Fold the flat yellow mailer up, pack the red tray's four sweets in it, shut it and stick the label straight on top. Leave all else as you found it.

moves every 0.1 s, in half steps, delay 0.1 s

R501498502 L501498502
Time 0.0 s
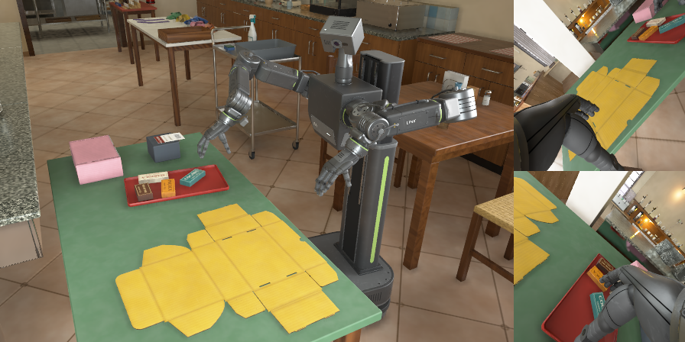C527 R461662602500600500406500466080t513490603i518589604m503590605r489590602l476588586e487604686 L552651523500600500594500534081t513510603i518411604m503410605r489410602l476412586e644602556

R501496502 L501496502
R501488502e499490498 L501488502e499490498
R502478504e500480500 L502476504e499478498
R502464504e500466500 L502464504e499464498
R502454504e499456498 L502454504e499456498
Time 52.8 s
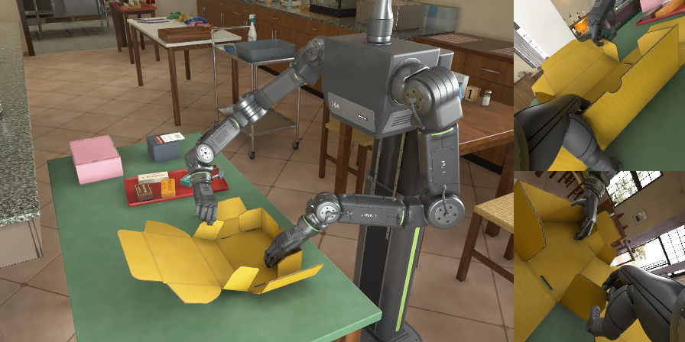C527 R460679517480594474549486414012t514522591i514557592m505537566r491534555l482533549e491623609 L516693498492599512596504526081t513506603i518411604m503410605r490410602l477413587e617649493

R511454512m500500502l501500501
R510446515501502497500t500499500m500499498
R508458507501508486500
R505478497504516473500m500499497
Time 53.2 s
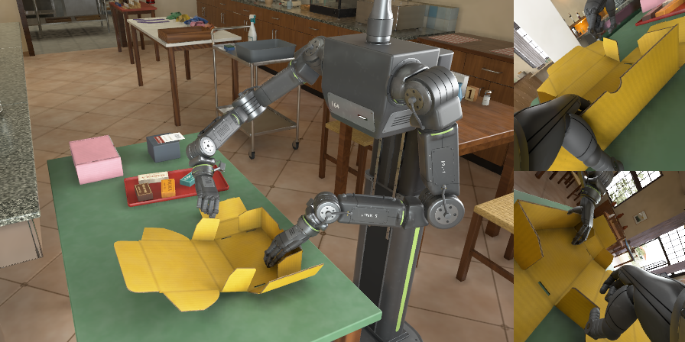C527 R462673520480594474549487414015t514520591i514559592m505537568r491534555l482533550e491621613 L516693498492599512596504526081t514507603i518411604m503410605r490410602l477413587e617649493

R502492492505522463500
R503500489506524460500t500499500i500501500m501500498
R503500489506526460500
R503502489506526460500t500499500m500501498 Lt499500500
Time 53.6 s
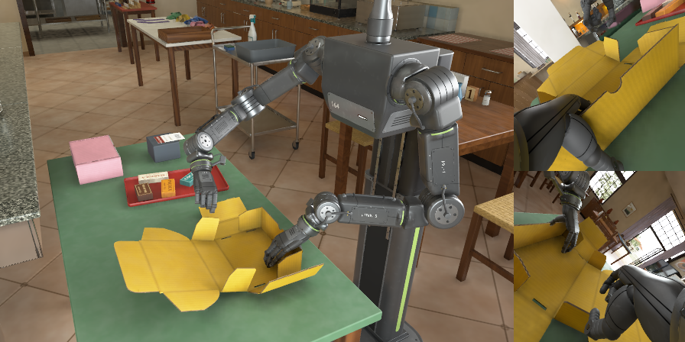C527 R463670519495597478536481409016t514519591i514559592m505536565r491534556l482533550e490620612 L516693498492599512596504526081t514507603i518411604m503410605r490410602l477413587e617649493

R501500490506526460500i500501500
R503500489506524460500t500499500
R503502489506524460500
R503502489506526460500t500499500i500501500 Lm497503502
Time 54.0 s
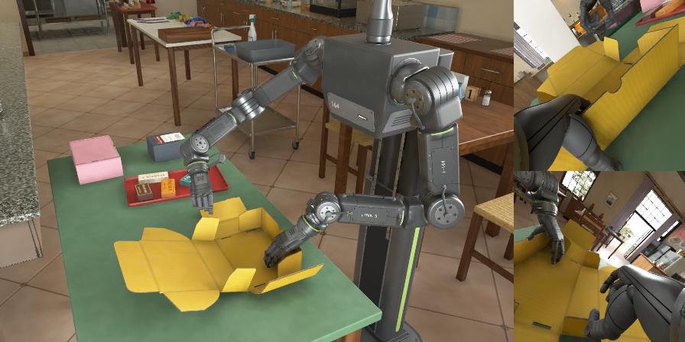C527 R465670518516597480516478404017t514518591i514561592m505537563r491534556l482533550e490621609 L516693498492599512596504526081t513507603i518411604m503410605r490410602l477413587e617649493

R502502492506526460500t500499500
R502502492506526460500t500499500e499500489
R504502491505524459500 Lt501500500
R504504491506524460500t500499500i500501500
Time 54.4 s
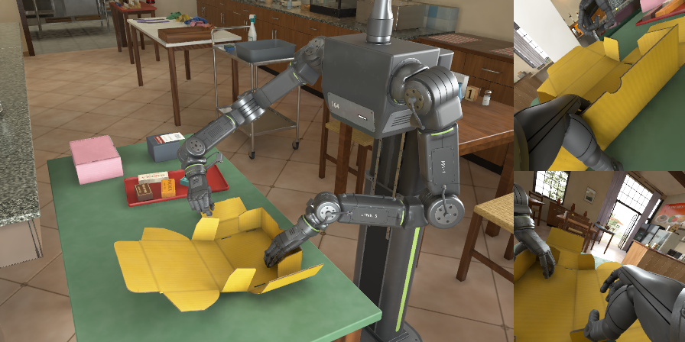C527 R466670516536591480496480402019t514517591i514562592m505537563r491534556l482533550e490622607 L516693498492599512596504526081t513507603i518411604m503410605r490410602l477413587e617649493

R504504491506526460500
R504502491506526460500t500499500
R502502492506526460500
R502504492506524460500t500499500i500501500
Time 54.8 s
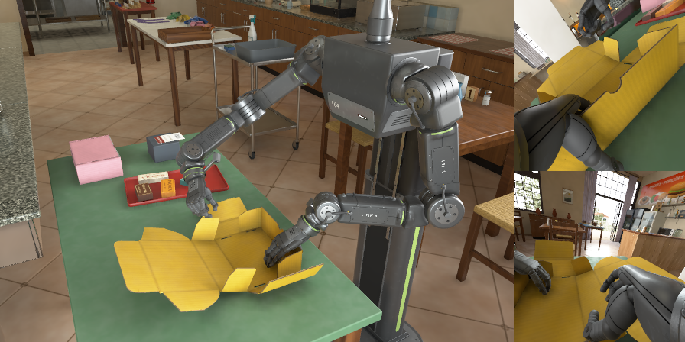C527 R467670515553581476477487404020t514517591i514562592m505537563r491534556l482533550e490623605 L516693498492599512596504526081t513507603i518411604m503410605r490410602l477413587e617649493

R503504494504520466500
R503504494505516475500 Lm498503502
R503502496501510486500
hold
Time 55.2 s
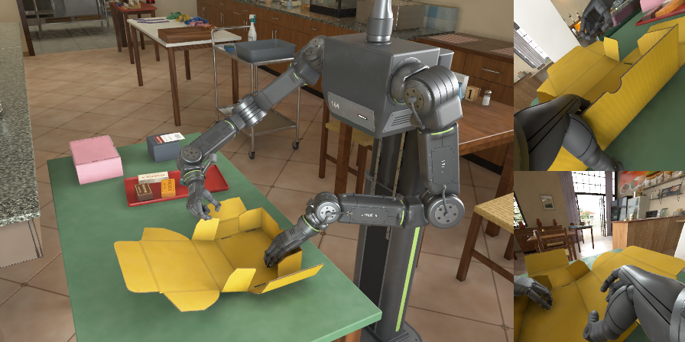C527 R468670514566569471463496407021t514516591i514563592m505537563r491534556l482533550e491624604 L516693498492599512596504526081t513507603i518411604m503410605r490410602l477413587e617649493

hold
R499500498
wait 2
Lt500499500
hold
R497502495
hold
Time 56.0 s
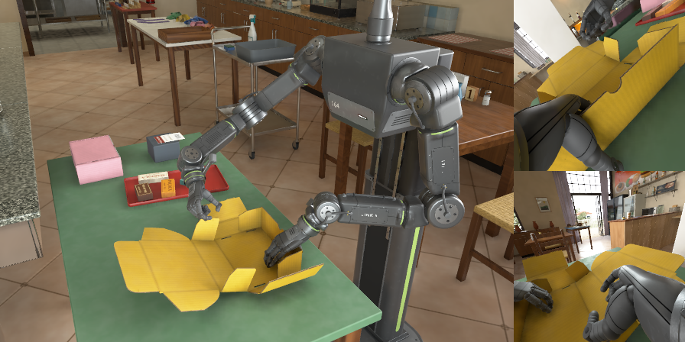C527 R469670513567568469461497408021t514516591i514563592m505537563r491534556l482533550e492625604 L516693498492599512596504526081t513506603i518411604m503410605r490410602l477413587e617649493

hold
hold
Lt499500500
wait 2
Rt502501501i500502501
Rt519512503i499514505m500500511r500499503l500500501
Rt537529498i502533504m498519535r499505526l500499511 Lm498503501
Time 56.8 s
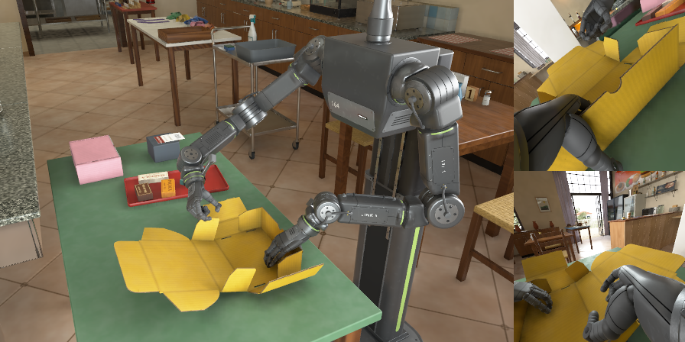C527 R468670513567568469461497408022t514516591i514564592m505537563r491534556l482533550e491625604 L516693498492599512596504526081t513506603i518411604m503410605r490410602l477413587e617649493

Rt541545486i506548493m498561540r496538545l494514532 Lt501500500
Rt524554474i507540488m499587514r494576532l486548534
Rt501548470i507522489m500572492r492579505l482567512
Ri504508493m501537483r498555483l488554495
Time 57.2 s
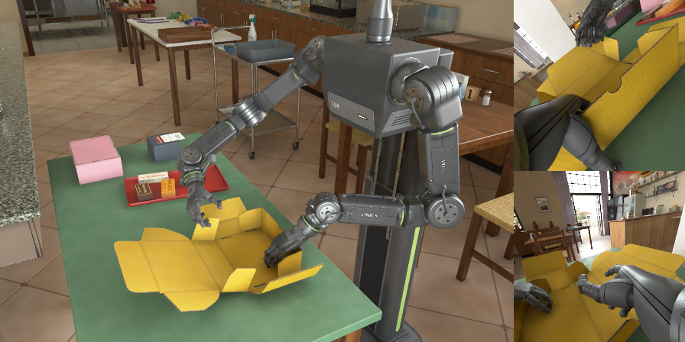C527 R468670513567568469461497408030t559556582i518610591m502588606r487565601l478545581e491625604 L516693498493599512596504526081t513507603i518411604m503410605r490410602l477413587e617649493

Rt491514490i503505495m501513490r500522484l494529484 Lm498504502
Rt492505498m500506494r501509492l501508493
Rl501505495
Rm500502498
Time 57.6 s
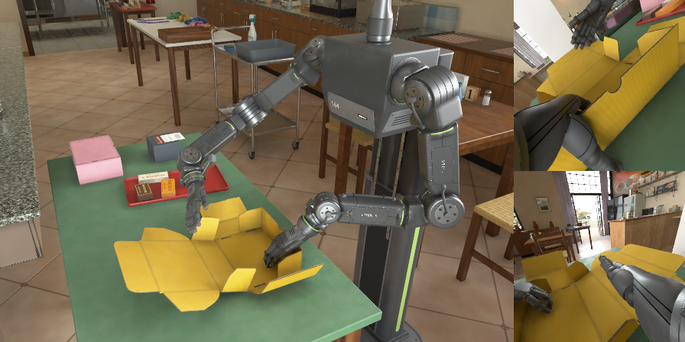C527 R468670513567568469461497408025t550586562i522620582m504627588r485620584l465600574e491625604 L516693498493599512596504526081t513506603i518411604m503410605r490410602l477413587e617649493

Ri500500499r500501499l500502499 Lm498504503
Rr501500500l500501499
hold
hold
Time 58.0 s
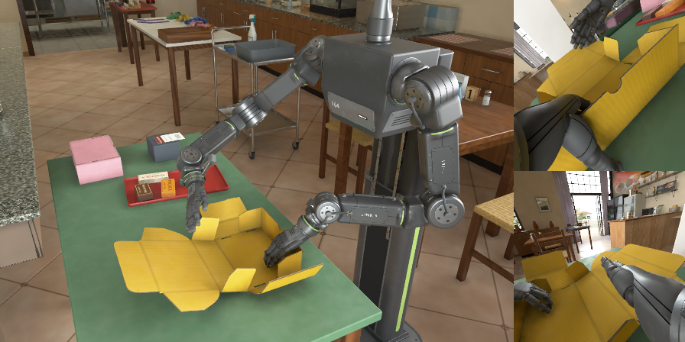C527 R468670513567568469461497408025t546587562i523620581m504629585r485622582l467603572e491625604 L516693498492599512596504526081t513506603i518411604m503410605r490410602l477413587e617649493

hold
Ri500500501
hold
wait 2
Ri500500499
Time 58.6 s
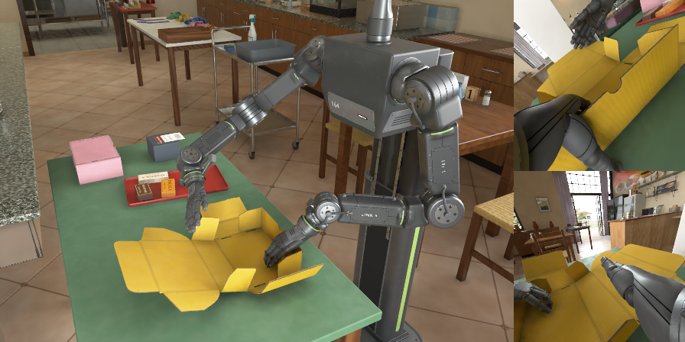C527 R468670513567568469461497408025t546587562i523621582m504629585r486622582l467603571e491625604 L516693498492599512596504526081t513506603i518411604m503410606r490410602l477413587e617649493

Ri500500499
Lm498503501
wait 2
Ri500500501
hold
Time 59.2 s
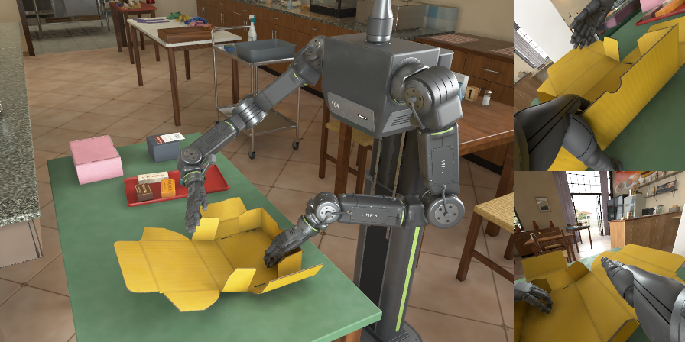C527 R468670513567568469461497408025t546587562i523621581m504629585r486622582l467603571e491625604 L516693498493599512596504526081t513506603i518411604m503410605r490410602l477413587e617649493

hold
hold
Ri500501499 Lm498503502
R499514498502502499500
R495544498502504499500 Lt499500500
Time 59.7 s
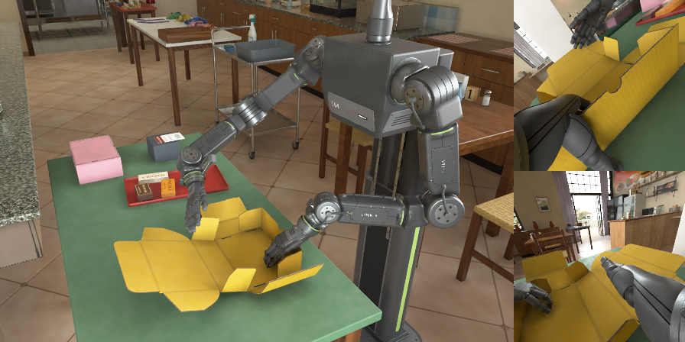C527 R468670513567568469461497408025t546587562i523621581m504629585r486622582l467603571e491625604 L516693498493599512596504526081t513506603i518411604m503410605r490410602l477413587e617649493

R496566500i500501499
R505562504500504500500
R518542508
R530520513 Lm498504503
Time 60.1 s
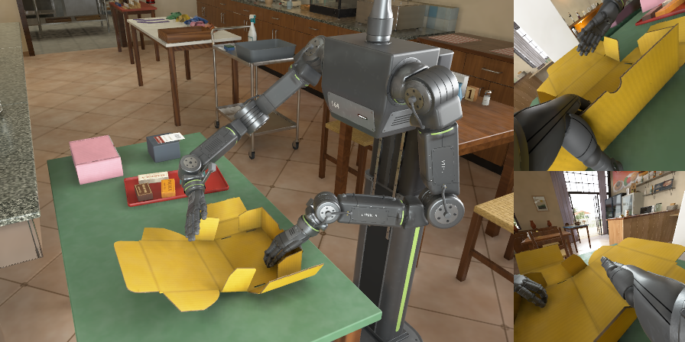C527 R468678513567567468459498409026t546587562i523622580m504629585r486622582l467603571e494627600 L516693498493599512596504526081t513507603i518411604m503410605r490410602l477413587e617649493

R536504517e508502541
R539494518 Lt501500501
R537492518499498503500 Lt501500500
R534496516493496508500l500499501 Lm498503502
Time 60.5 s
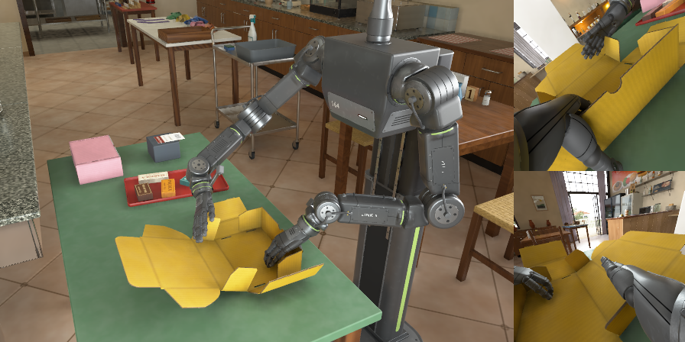C527 R473680516566568468458497409026t546587562i523622580m504629585r486622582l467604571e496628606 L516693498492599512596504526081t513507603i518411604m503410606r490410602l477413587e617649493

R530504513487494514500
R526510511483494518500
R525512512484494520500l499499502 Lm498503501
R524514510483492523500
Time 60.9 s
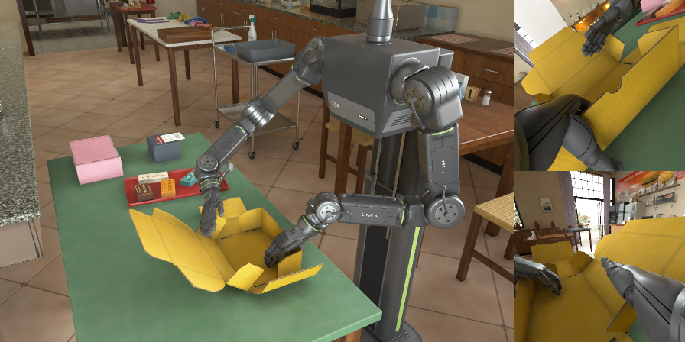C527 R478679518561571465462488408026t546587562i523622580m504629585r486622582l467604571e499629612 L516693498492599512596504526081t513507603i518411604m503410606r490410602l477413587e617649493

R524518510481492524500
R523520508481492524500
R523522508482492526500l500497504 L502516499
R520524507483494527500l500496504
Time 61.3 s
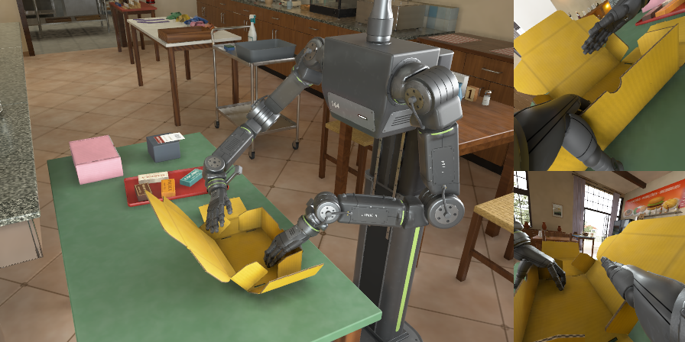C527 R481681520551576460469472409026t546587562i523622580m504629585r486622582l467604570e504632616 L516693498493599512596504526081t513507603i518411604m503410605r490410602l477413587e617649493

R519528506484498529500
R518528504485498531500
R521534505487500530500l499500500 Lm498504502
R527544508487500527500
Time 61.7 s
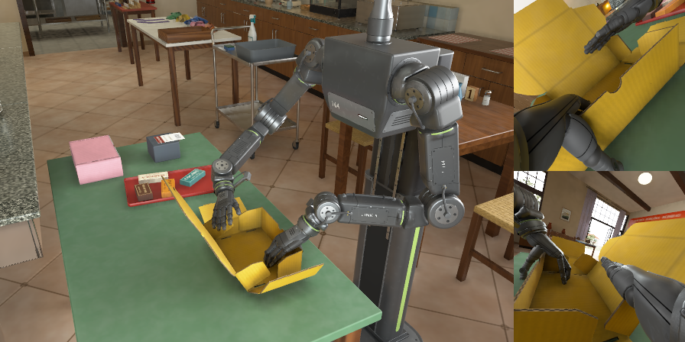C527 R484685521537580453478458412026t546587562i523622580m504629585r486622582l467602573e510635619 L516693498493599512596504526081t513507603i518411604m503410605r490410602l477413587e617649493

R530548509488500525500l499500499
R524542507491500516500
R514532504494500510500 L499500498t499498501i500502501m498507502r500502500l499500500
R506522499 L494458494504502491500m498508502
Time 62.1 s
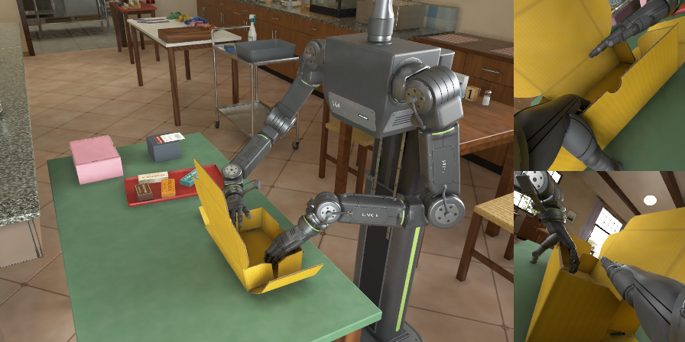C527 R488690523522582447487448415026t546587562i523622580m504629585r486622582l467604570e519639620 L517693498493599512596504526081t513507603i518411604m503409605r490410602l477413587e617649493

R504518500t502499500l498498503 L493414490503506494500t499493503i500504501m499508501r500504500l500503502
L497380486500510500500t500495502i500505501m501503499r500504500
L501380481498520505500t500498500i500504500r500504500l500504502
R504518500t503499501 L503396467497534511500t500502499i500500499m501502499r500504500
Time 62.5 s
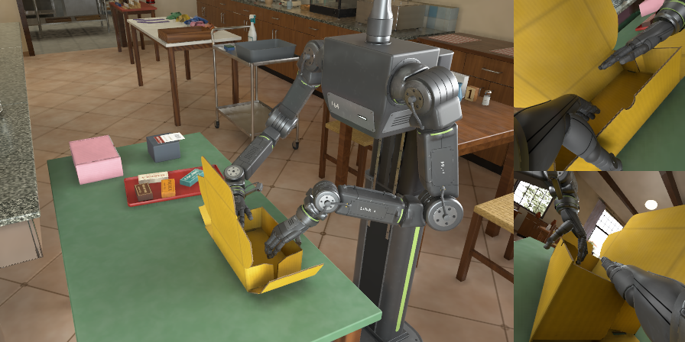C527 R488690523520582446489447416026t547587562i523622580m504629585r486622582l467604570e520640621 L516682496495599513597502524073t513502605i518417606m502416606r490414602l476416588e615649490

L501416456500548516500i500502498m501504499r500504500l500503502
L502430449501554518500i500503498m500504500r500504500l501503501
Rt498501500 L502438444500554521500i500504498m500505500r500504500l501504502
Rt498501500l498497503 L504444444500550521500i500501499m500505500r500504500l500503501
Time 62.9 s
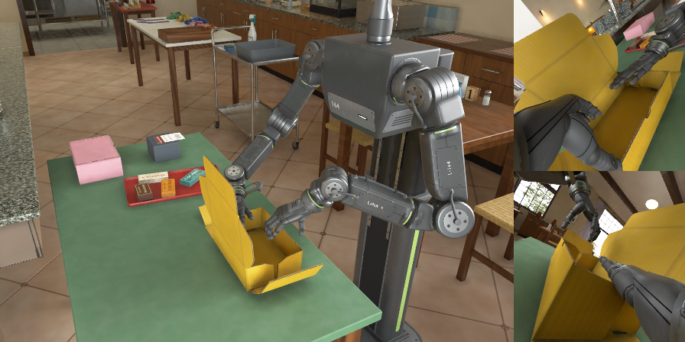C527 R489691523520582446489447416026t549586563i523622580m504629585r486622582l467604570e520640621 L517666490490599513599510499070t513504604i517423606m503420605r490419602l477421590e615645474

Rl498497504 L508452439498546522500i500504500m500505500r500504500l500503501
Rt501500500 L512464430499542519500m500505500r500504500
Rt501500500 L518476420501538518500i500506500m500505500r500504500l500504500
Rl498497503 L521488413502534517500m500505500r500504500
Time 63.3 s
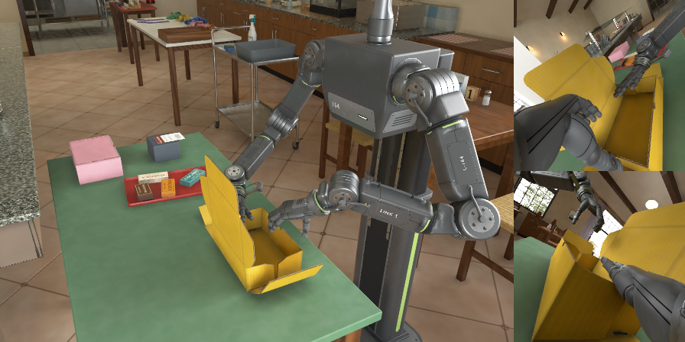C527 R489691523519582446489447416025t547587562i523622580m504629585r486622582l466605570e520640621 L518657480482597516593522471066t513504604i517426605m503425605r490424602l477425592e619634456

Rt499500500l498496504 L524496410502532517500t500492501m500501500r500507500l500504500
Rt500500501 L526500409501530515500t500497500m500501500r500501500l500501500
Rt499500500 L527504411502528517500t500493500i500505500m500505500r500504500l500504500
L527508411503528519500t500490500m500505500r500505500
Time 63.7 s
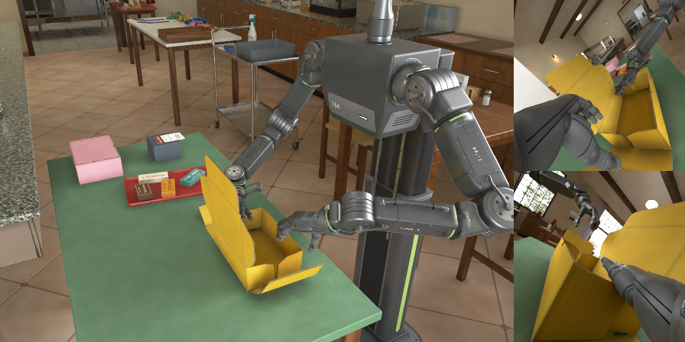C527 R489690523519582446489447416025t546588562i523622580m504629585r486622582l467603572e520640621 L523656464477595521583531453058t513500605i517430605m503429605r490430602l477429592e624623446

Rt499500500 L528518412506528519500t500488500i500505500m500505500r500505500l500504500
Rt501500500 L530542413510530522500t500497500i500501500m500501500r500504500
Rt501500500 L528562426515526524500t500492500i500506500m500504500l500501500e466526509
Rt499500500 L519578456517520523500t500497500i500501500m500502500e463522507
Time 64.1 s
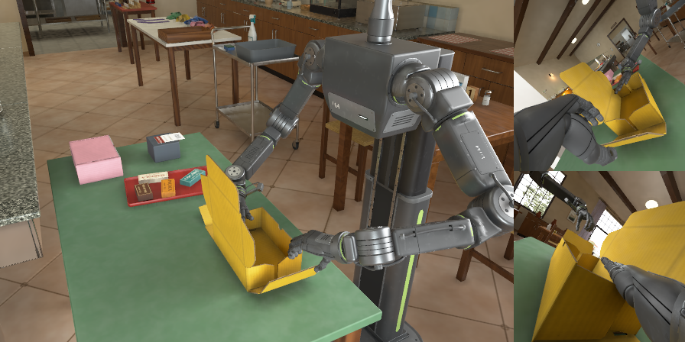C527 R489691523519582446489447416025t546588563i523622580m504629585r486622582l467603572e520640621 L528659449470591528570541441043t513490605i517435605m503434605r490434602l477433592e624623446

Rt499500500l498498502e498502492 L508572482514512517500t500495500i500502500e468516504
Rt501499500 L502548499507504510500i500498500e480510502
L499522503
Rt503499500
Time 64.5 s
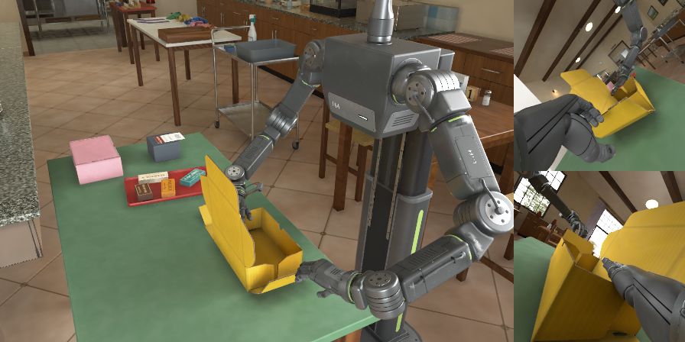C527 R489691523519582446489448416025t544588562i523622580m504629585r486622582l467603572e519639621 L530670443462584539558554440037t513486605i517437605m503436605r490435602l477434592e618626447

Rt503499500
Rt503499500l498498502
hold
Rt501500500
hold
L496500502
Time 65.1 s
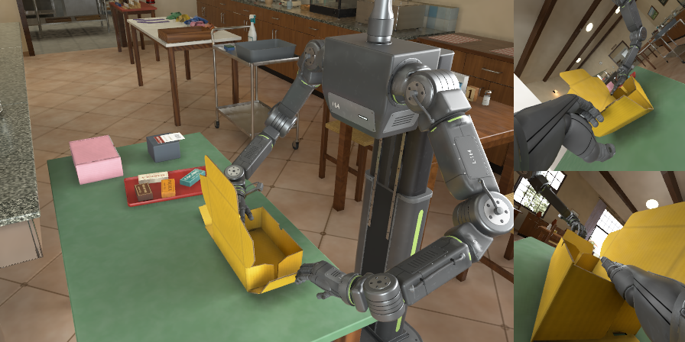C527 R489690523519582447489448416026t547587562i523622580m504629585r486622582l466603571e519639621 L530671443462584539559554440037t513486605i517436605m503436605r490435602l477434592e618626447

hold
Rt501499500
L496500502
hold
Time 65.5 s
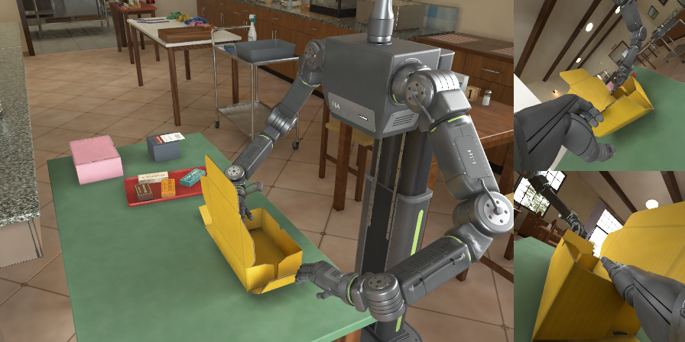C527 R489691523519582446489447416025t546588562i523622580m504629585r486622582l466603571e519639621 L530671443462584539559554440037t513486605i517436605m503436605r490435602l477434592e618627447

Rt501500501
Rt503499501
Rt501499501 L492516515502502504500
L483534532506504506500
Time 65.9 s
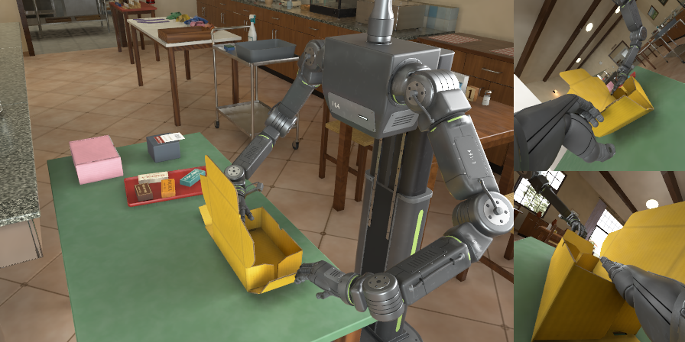C527 R489691523519582446489448416026t547587563i523622580m504629585r486622582l466603571e519639621 L530671443462584539558554440037t513486605i517436605m503436605r490435602l477434592e618627447

L475524546506506506500
Rt501500500 L472494554504506503500
Rt501500500 L470472557503506501500
Rt501500499 L469466560503506501500
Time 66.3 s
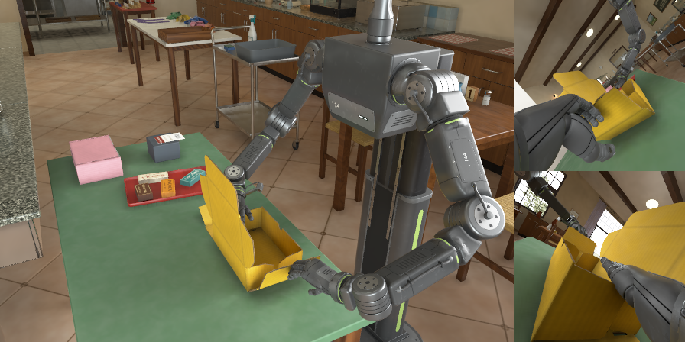C527 R489691523519582447489448416026t547587563i523622580m504629585r486622582l466603571e519639621 L526673451461582543555558439037t513486605i517436605m503436605r490435602l477434592e615630450

L467470561502506504500
L467472561502506504500m500499500
Rl498497503 L468478563e491506505
Rt501500500 L468484563503504501500e487508505
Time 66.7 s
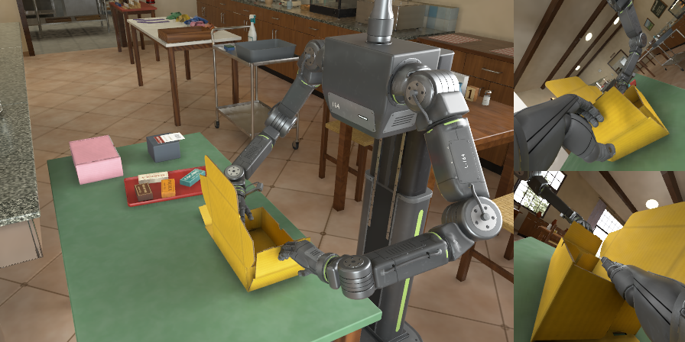C527 R489690523519582446489448416025t546587562i523622580m504629585r486622582l466603571e519639621 L521668461461581545552559438037t513486605i517436605m503436605r490435602l477434592e615631451

L469492560503506501500
L469500560503506501500
L470510555501506502500i501499500
Rt501499501 L475518546500506500500i501498500
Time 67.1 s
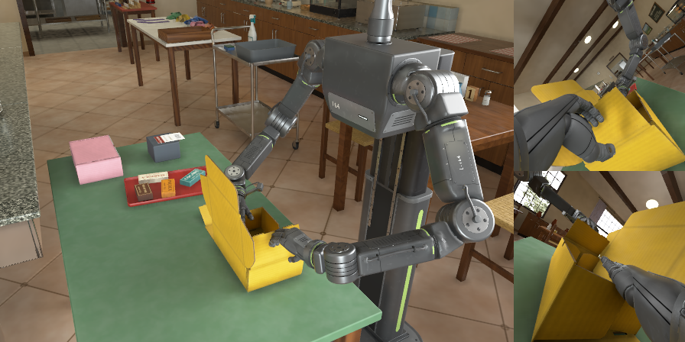C527 R489691523519582446489447416025t547588562i523622580m504629585r486622582l467603572e519639621 L515667472463580547550560437037t513486605i517437605m503435605r490435602l477434592e612633452

Rl498498502 L481526536499506498500
Rt502499501 L484530525496506497500
L488534520494504497500
L491532514493502495500i500499501
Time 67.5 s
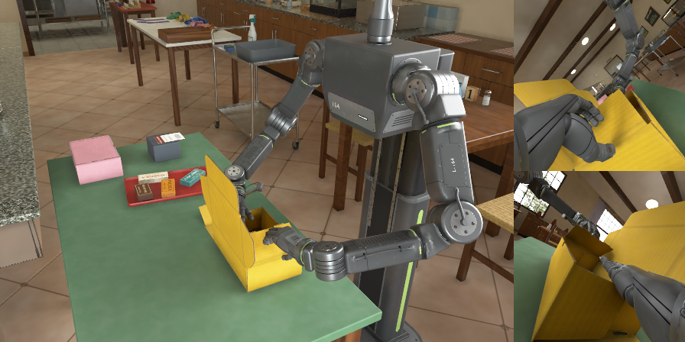C527 R489691523519582446489447416026t547587563i523622580m504629585r486622582l466603572e519639621 L512671478465581548548559435038t513486605i518435605m503435605r490435602l477434592e607636455

Rt499500500 L492530511485500490500i500500501
Rt498501500l498498502 L493526508478500485500i500501501
L494524506471502479500i499502500m500501500
Rt496502500 L495524503466506475500
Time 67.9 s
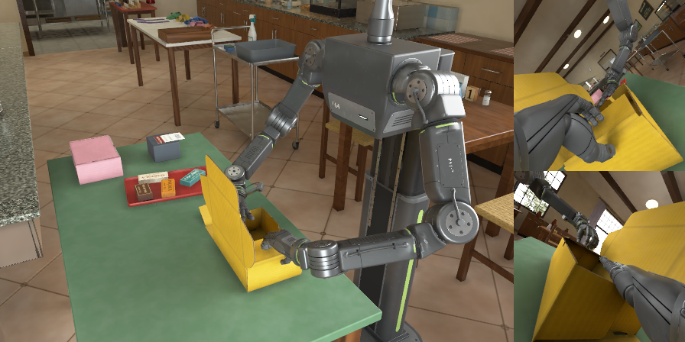C527 R489691523519582446489447416026t547587563i523622580m504629585r486622582l466603572e519639621 L512676479470587540551550430039t512486605i518434606m503435605r490435602l477434592e605636455

Rt499501500 L496522497463510474500m500502501
L499520494462512475500t500498500i500503500m500500501r500502500l500502500
L495520496464512476500t500496499i500504499m500501500r500506500l500506500
L492522502466512480500t501492499i500506499m500502499
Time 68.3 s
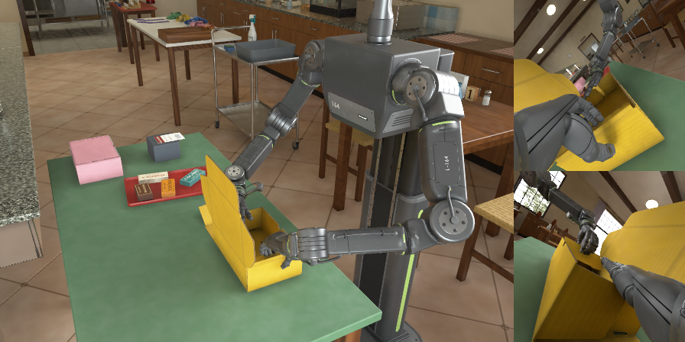C527 R489691523519582446489447416025t545588563i523622580m504629585r486622582l466603571e519639621 L512680478486597521552526419037t513485605i517436606m503435606r490436602l477435592e601633450

Rt502499500 L493524504473510483500t501492499m500503499r500502499l500505500
Rt504498500 L496526502480510488500i500504500r500502499
Rt505498500 L499526498489510492500t500496500i500503500m500502500l500502500
L501526497493508495500t500496499i500504499m500502500l500502500
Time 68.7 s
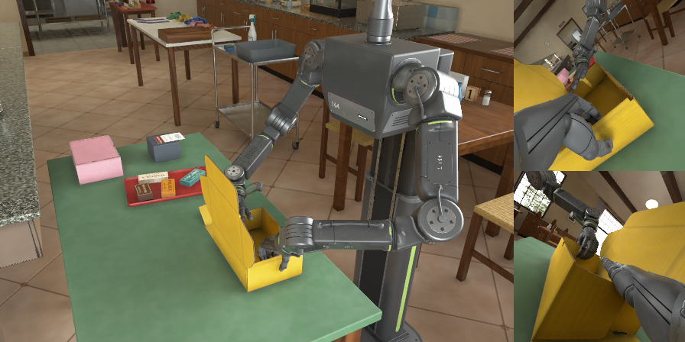C527 R489691523519582446489447416025t545588562i523622580m504629585r486622582l466603571e519639621 L511684478496600507548508413027t513478604i517441605m503437605r490440602l477441592e595632449

Rt503499500 L500522496494506497500t500494499i500505499m500503500l500503500
Rt502499500 L500520496495506498500t500493499i500506499m500503500
Rl499498502 L500516496t500493499i500507499m500503500
L501514497i500508499r500501500
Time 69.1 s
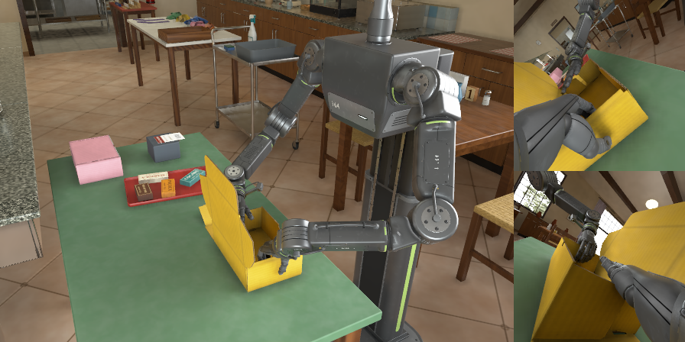C527 R489691523520582446489447416026t548587562i523622580m504629585r486622582l466603571e519639621 L511687478498600504545504411021t513475603i517441605m503440605r490440602l477443592e593632450

Lt500493498i500509499m500503500
Rl498498503 L500510500499500498500t500490497i500510498m500504499l500502500
Rt501500500 Lt501489497i500510498m500504499r500501500
L500508500t501488496i500510497m500504499l500502500
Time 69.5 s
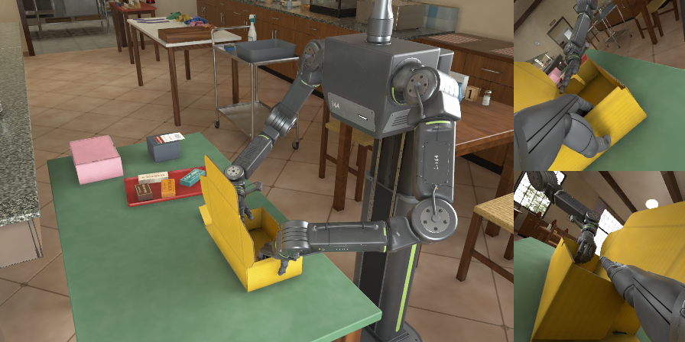C527 R489690523520582446489448416026t548587562i523622580m504629585r486622582l467604570e519639621 L512687477498600503544504410017t513473603i518444605m503443604r490441601l477444592e592632450

Lt501487496i499510498
Lt501486495i499511497r500501500l500501500
Rl498495505 Lt501485495i499511497m500504499l500501500
Lt502484494i500512497r500501500
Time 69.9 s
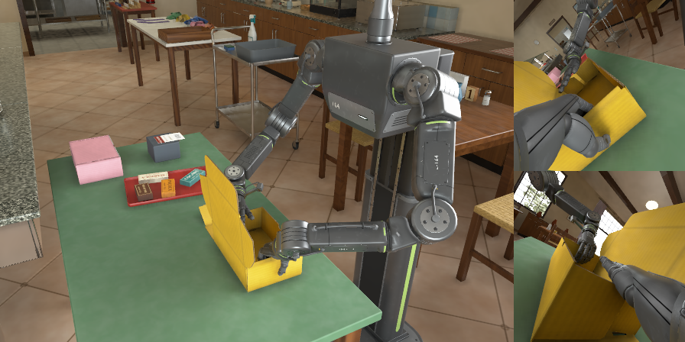C527 R489690523519582446490447416026t548587562i523622580m504629585r486622582l466605570e519639621 L512688477498600503544503410015t513472603i517445605m503444604r490442601l477446592e592632450

Lt502483494i500513497m500504499r500502500l500501500
Rl499498502 Lt502482493i500513496m501504499
Rt499500500 Lt502480493i499514496m501505499r500502500l500502500
Lt502479492i499514495r500502500
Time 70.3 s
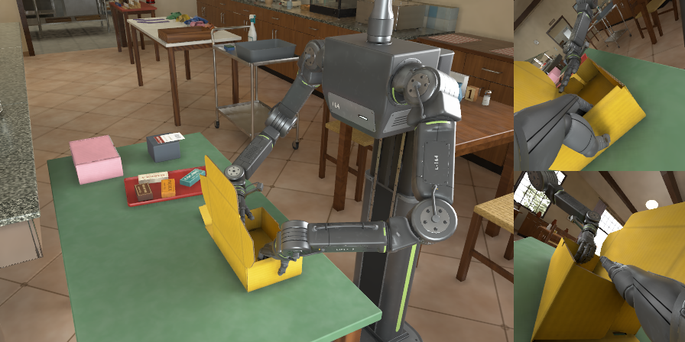C527 R489691523519582446489447416026t548587562i523622580m504629585r486622582l466603572e519639621 L512688477498600503544503410012t513471603i518447605m503445604r490444601l477447592e592632450

Rt499500500 Lt502478491i499515495m500505498r500502500
Lt503478490i500515494m500505498r500502500l501502500
Rt499500500 Lt503477489i500516494m500506498r500502500
Rt501499500
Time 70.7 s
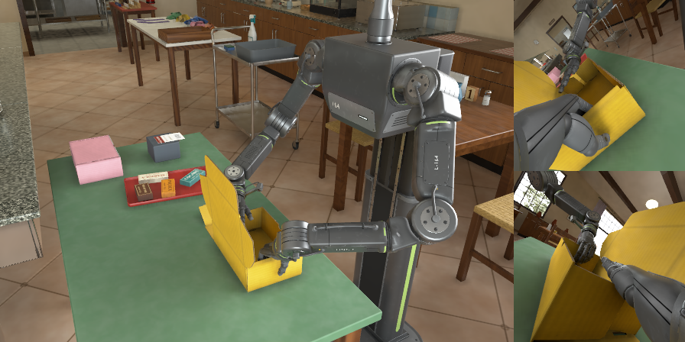C527 R489691523520582446489447416025t545588562i523622580m504629585r486622582l467603572e519639621 L512688477498600503544503410011t513470603i518448605m504446604r490446602l477448592e592632450

Lt503475488i499516494r500503499l500502499
Rt503499500
Rt504499501
Rt505498501
Rt502499501 L499510503503500501500
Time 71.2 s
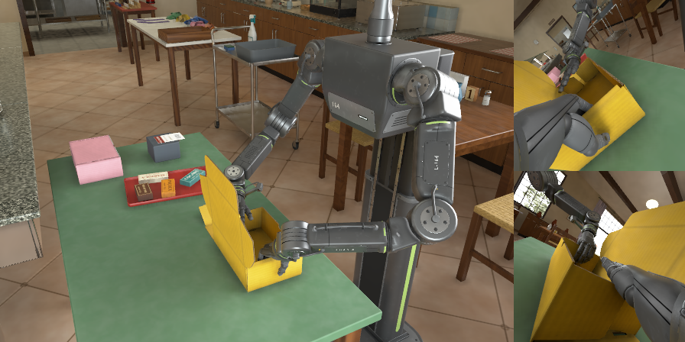C527 R489691523520582446489447416025t546587562i523622580m504629585r486622582l467603572e519639621 L512688477499600503544503410009t514470603i518448605m504447604r490447601l477448591e592632450

Rl498498502 L499516503504500503500
L499520503505500502500
Rt500500499 L499522503505500502500
L499522503
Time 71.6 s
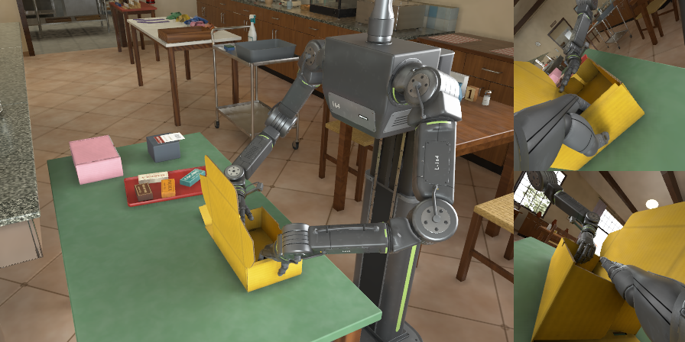C527 R489691523520582447489448416026t547587563i523622580m504629585r486622582l466603571e519639621 L512688476497600505544505410006t514468602i518450604m504448604r490448601l477449591e592632450

Rt501500499 L498520505503500501500
hold
Rt503499500l499498502
hold
hold
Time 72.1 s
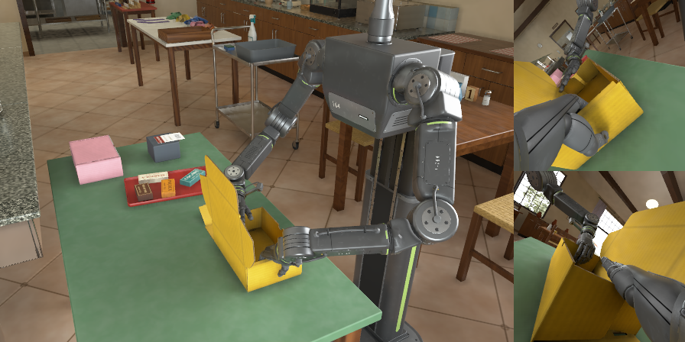C527 R489691523520582447489448415025t546587562i523622580m504629585r486622582l466603571e519639621 L512689476497600506544507410004t514467601i518451604m504450603r490449601l477449591e593632450

Rl499498503 L497506506496500497500
L498496508494500497500
L498494508
L497498506r500501500
L497504506
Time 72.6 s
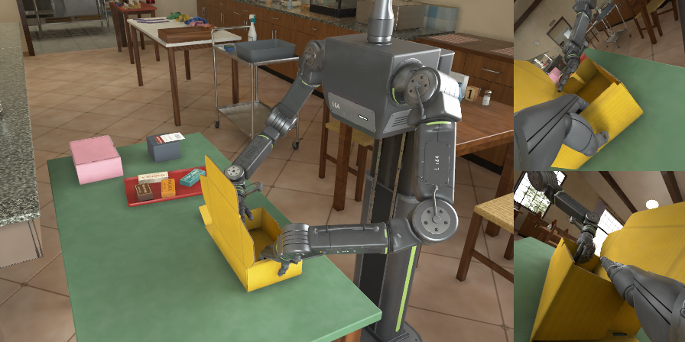C527 R489690523519582446490447416026t547587562i523622580m504629585r486622582l467605570e519639621 L512689476498600503544503410004t514467602i518451604m504449603r490449601l477449591e592632450

Rl498495505 L497510506504500503500m500503498
Rl498495505 L497514506505500502500r500501500
L497518506506500503500
Rl498498502 Lr500501500
